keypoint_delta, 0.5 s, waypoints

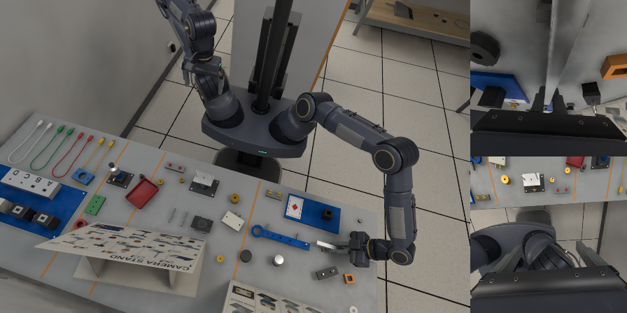R -64 648 690, 0 100 0, -97 0 26, 110. L 436 974 223, -64 74 19, -28 0 -96, 14. Base. Camera 1002, 6 85 53, 100 -7 0

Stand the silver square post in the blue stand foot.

R500500500 L434382552622558480614558452
